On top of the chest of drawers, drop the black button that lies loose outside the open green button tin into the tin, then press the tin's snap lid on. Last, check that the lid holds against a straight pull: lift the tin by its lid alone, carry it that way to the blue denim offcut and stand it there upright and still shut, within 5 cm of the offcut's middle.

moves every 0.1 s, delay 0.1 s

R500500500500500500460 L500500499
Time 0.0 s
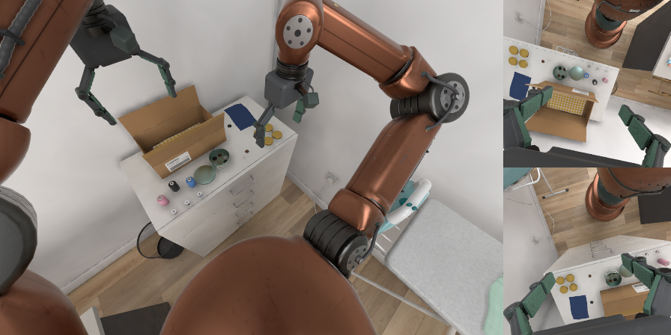C559 R521599344499600500424499435138e601568338 L436574341500600500424500435138e438540257

R497504506501500501460
R492511516502500502460
R487520529504500503460
R482528539505500504460
R479533546506500505460
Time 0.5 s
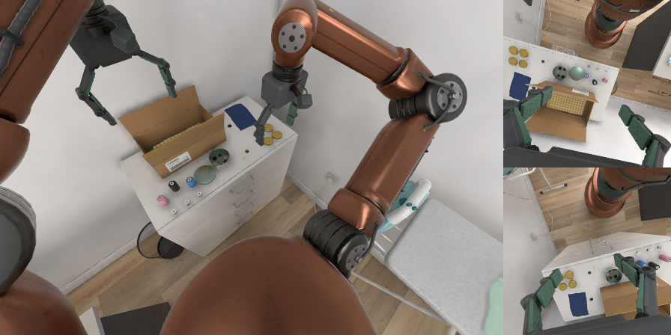C559 R518604351497600502424499435110e600569338 L436574340500600500424500435138e438540257

R477534548507500506460
R477534549507500506460
R477534549507500506460
R478534550507500506460
R478535550508500506465
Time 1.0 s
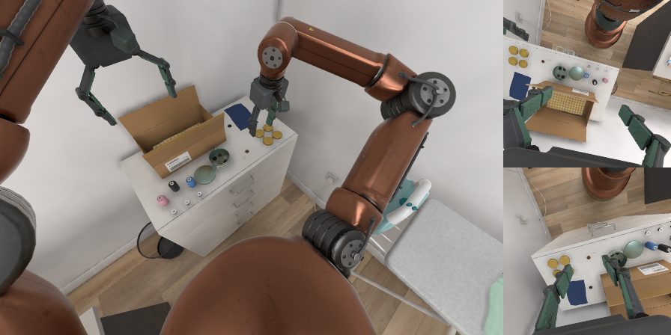C559 R509618371490599511424499435065e598571342 L436574340500600500424500435138e438540257

R478534550508500506500
R477534549508500506500
R477534549507500506500
R477534549507500506500e483501511
R477534549507500507500e483502511
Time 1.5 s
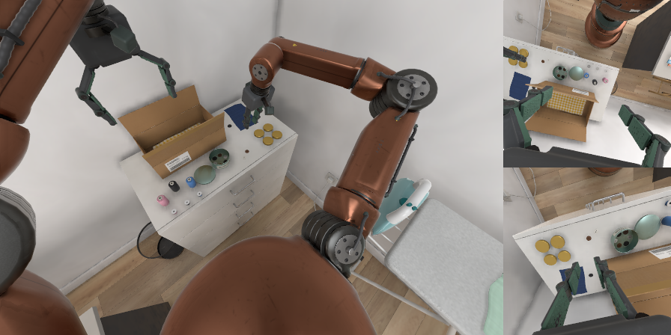C559 R499633393483596520424500435034e592572346 L436574340500600500424500435138e438540257

R476534549508500507500e480502512
R474535548508500507500
R472534547508500506500
R469534545508500506500
R466534543508500506500
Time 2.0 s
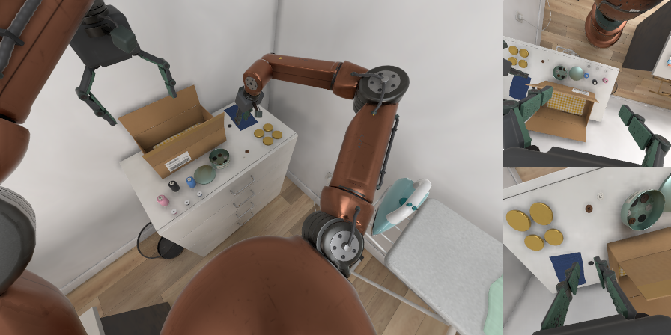C559 R488648414475592529424500435034e581573352 L436574340500600500424500435138e438540257

R463533540507500506500
R461533539507500507500e463515517
R464529534507500506500
R470525528506500505500
R479515519505500504500
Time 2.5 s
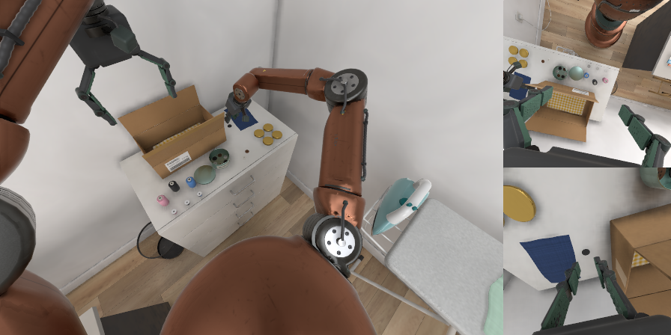C559 R473662430468587537424500435034e566579360 L436574340500600500424500435138e438540257

R489508510 L500499499
hold
hold
hold
hold
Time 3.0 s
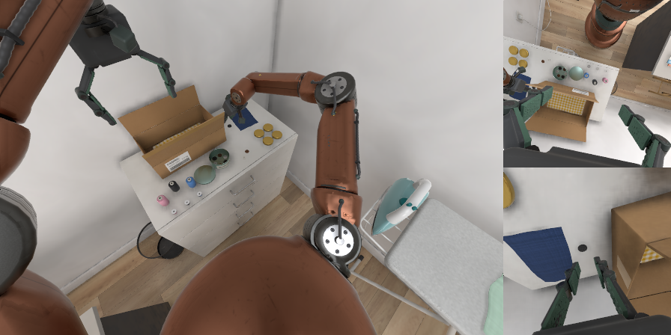C559 R469666434466585540424500435034e561583362 L436574340500600500424500435138e438540257

hold
hold
R499498499
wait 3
R500501499
R501509499
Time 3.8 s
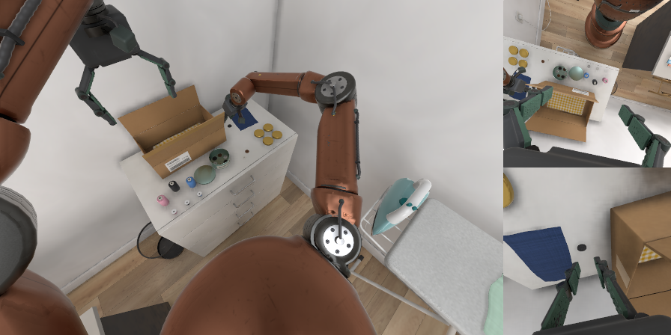C559 R469665434466585540424500435034e561582362 L436574340500600500424500435138e438540257

R502518499
R503525500
R503525500
R502518500
R501510499
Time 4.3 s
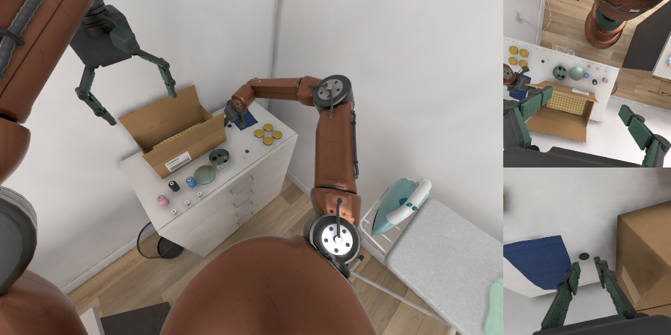C559 R470672434466585540424500435034e560585363 L436574340500600500424500435138e438540257

hold
hold
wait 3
R500501500
R500502500500500500490
R500502500500500500490
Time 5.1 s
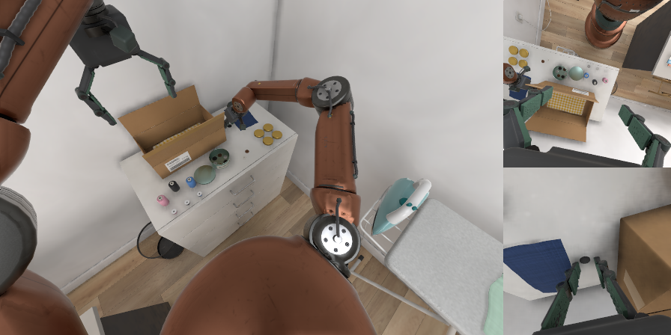C559 R470675434465585540424500435034e560586363 L436574341500600500424500435138e438540257

R500502500500500500490
R500502500500500499490
hold
hold
R500499500500500500495
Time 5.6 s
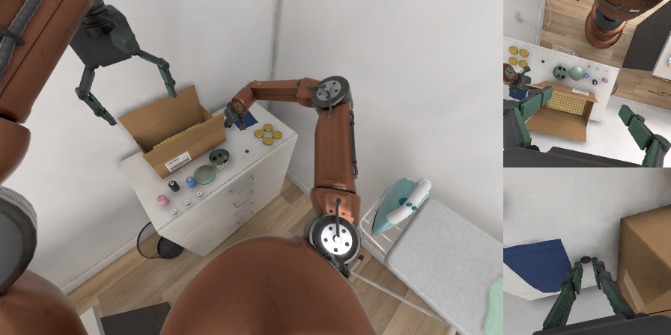C559 R470675434466585541424500435023e560586364 L436574341500600500424500435138e438540258

R500487500
R501473499e506487495
R504459496e511481492
R510457490499502500500
R523468479498504499500
R536483467497507498500
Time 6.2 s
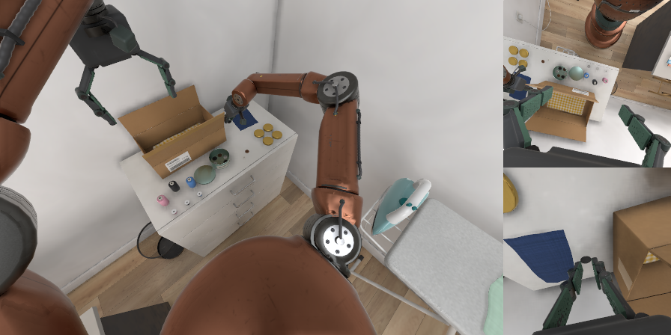C559 R471664433466585541424500435023e563581361 L436574341500600500424500435138e438540258

R545494457497509498500
R545498451497510498500e543487480
R533500445496510498500e535492483
R518501441495511497500e521495489
R496502441495512497500
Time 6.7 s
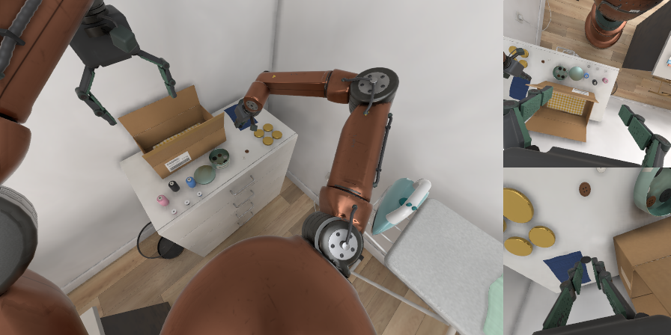C559 R487660416472586542416499445023e580575354 L436574341500600500424500435138e438541258

R477501444496511497500
R461500447496510497500
R454500450497509497500e444481510
R452500452497509498500e439482508
R454501454497509498500e440483505
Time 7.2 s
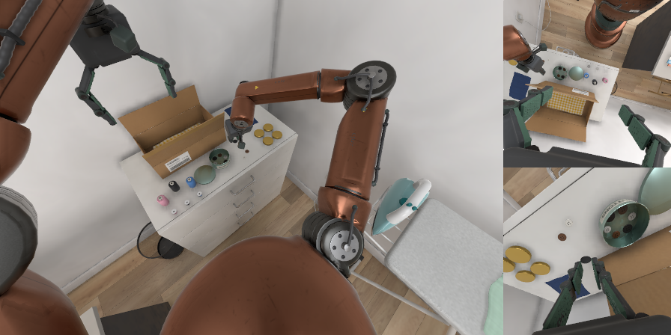C559 R479661392482590540409499459023e571571355 L436574341500600500424500435138e438540257

R461501460497507499500e448488502
R469500469498505499500
R481500482499503500500
R491499491
hold
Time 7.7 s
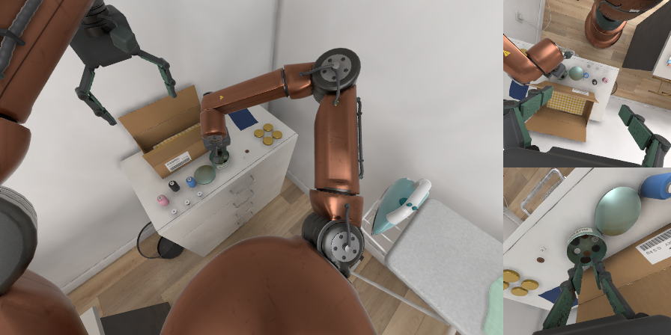C559 R463661376488591539405501468023e550565356 L436574340500600500424500435138e439540257

hold
R500500500
hold
hold
R500509500
R501518499500500500511
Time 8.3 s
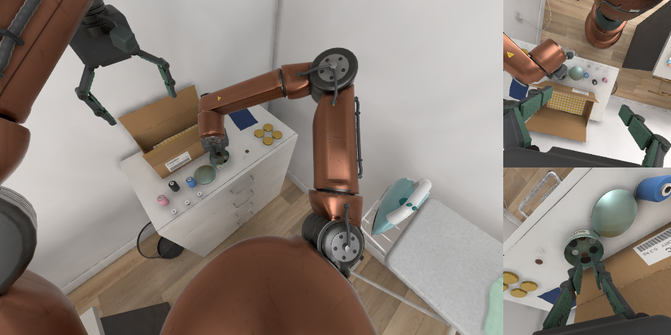C559 R462661376487591539405500469023e550565356 L436574340500600500424500435138e438540257

R501525499
R501524499
R500516499
hold
hold
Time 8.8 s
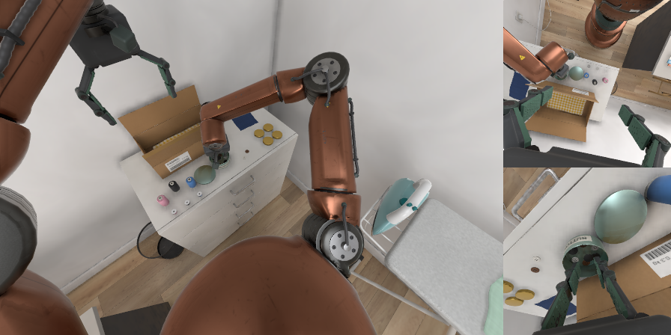C559 R463669376488591539405500469034e547568357 L436574340500600500424500435138e438540257

R500500500
hold
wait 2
R500485499
R500472497500501500500e507487493
R497464485498504500500
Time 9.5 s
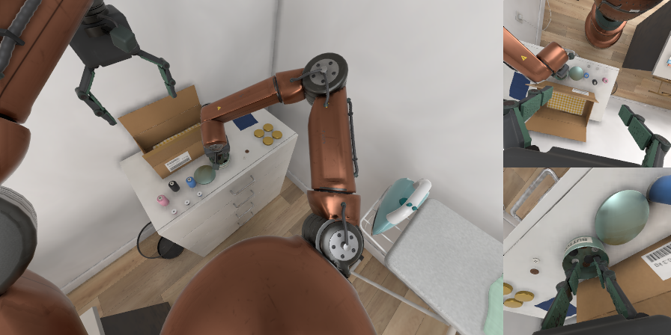C559 R463669376488591538405500469034e547569358 L436574340500600500424500435138e438540257

R495469470496508499540
R486481457494512498540
R477492452492515498540
R465502458492516498540e446497494
R459509469492515498540e443503494
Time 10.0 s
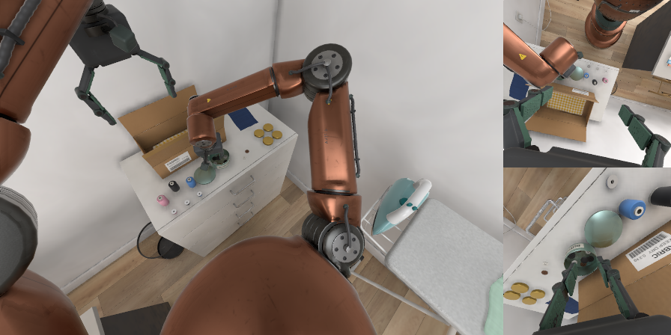C559 R459658364493594534402499481049e542562354 L436574340500600500424500435138e438540257

R467517482495510499540
R481524491497505500540
R494521497499502501540
R499512500499500501534
hold
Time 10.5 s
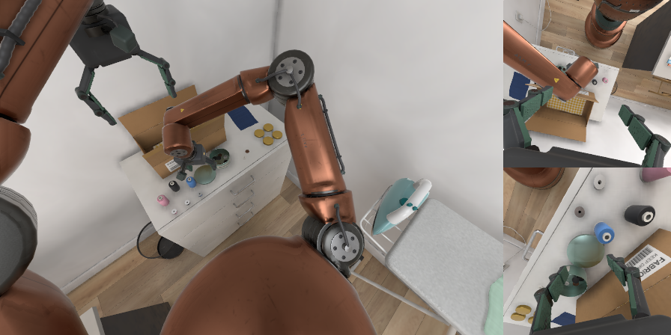C559 R447665355499596528400501495093e525565353 L436574340500600500424500435138e439540257

hold
R500499500
hold
hold
R500510500
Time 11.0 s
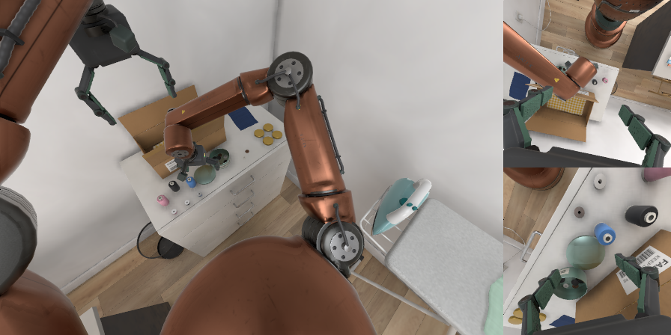C559 R447666355499596527400500495119e525566353 L436574340500600500424500435138e438540257

R499520500
R500528500
R499527500
R500519500
R500510499
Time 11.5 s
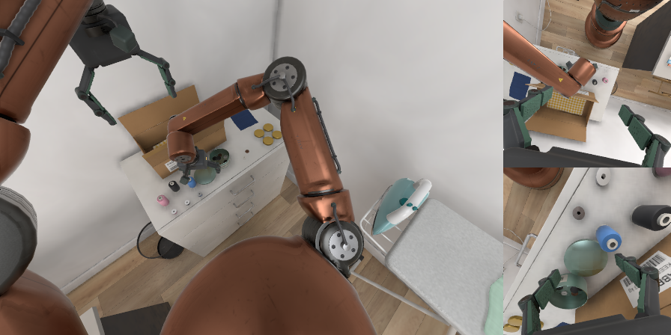C559 R447674356499596527400500495119e523570354 L436574340500600500424500435138e438540257

R500503499
hold
hold
R500500500500500500471
hold
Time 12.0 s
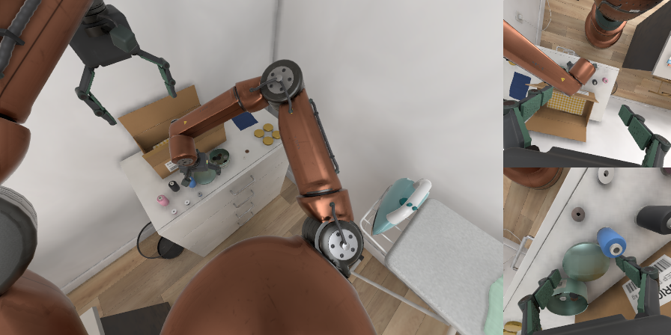C559 R447676355499596527400500495118e522571355 L436574340500600500424500435138e438540257

hold
hold
hold
hold
hold
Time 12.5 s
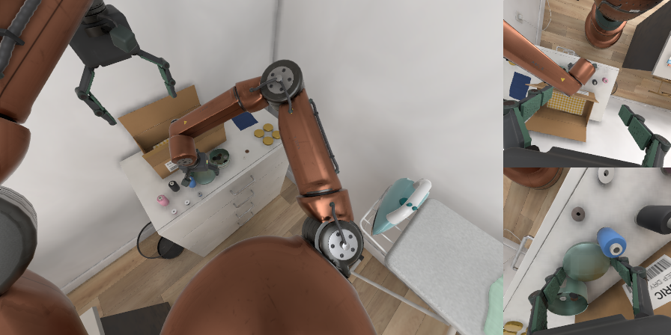C559 R447676356499596527400500495100e522571355 L436574340500600500424500435138e438540257

hold
R500495500
R500486500e503490496
R500477499
R500471499
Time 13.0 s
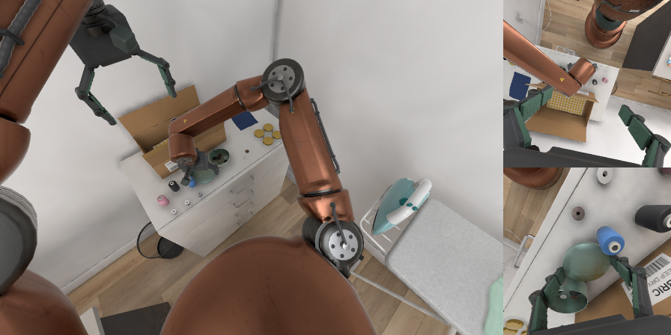C559 R447674356499596527400500495100e522570355 L436574340500600500424500435138e438540257

R500471499
R500473500
R500480500
R500488500
hold
